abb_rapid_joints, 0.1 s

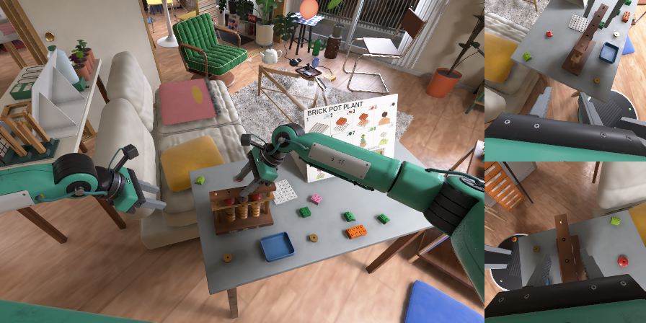R joints 65 21 -81 85 -85 64 -53, 569 63 972, -19 55 -81, 95 31 -1, 53. L joints 58 80 -80 129 -108 41 -2, 469 285 1011, 36 -45 -82, -78 -62 0, 49. Torso joints 760. Base. Head 7 47. Camera 134 12 1551, 67 8 -73, 12 -99 0
T_ROB_R: MoveAbsJ [65.4,20.7,-80.9,84.7,-85.2,64.2,-52.5], vmax, fine, tool0;
T_ROB_R: g_MoveTo 53.1;
T_ROB_L: MoveAbsJ [57.7,80.1,-80.1,128.7,-107.8,41.2,-1.5], vmax, fine, tool0;
T_ROB_L: g_MoveTo 49.1;
Set_torso [760.2];
Set_base [0.0,0.0,0.0];
Set_head [7.0,47.1];

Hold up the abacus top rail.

T_ROB_R: MoveAbsJ [64.1,20.3,-81.4,83.2,-85.8,63.2,-53.8], vmax, fine, tool0;
Set_head [6.8,47.1];
